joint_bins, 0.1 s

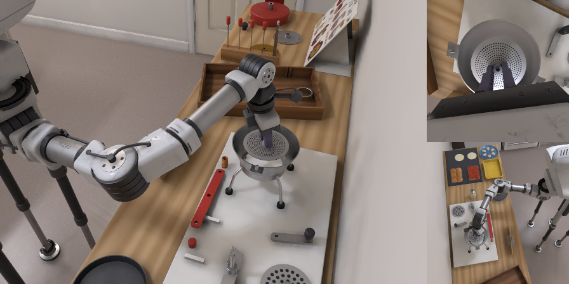R joints 19 97 -76 81 -91 94 28, 813 235 1002, 17 11 -98, 57 -82 0, 19. Torso joints 593. Base. Camera 914 -488 1671, -24 69 -69, 94 33 0

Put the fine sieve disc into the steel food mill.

129 124 125 131 125 124 129 1 128 128 128 128
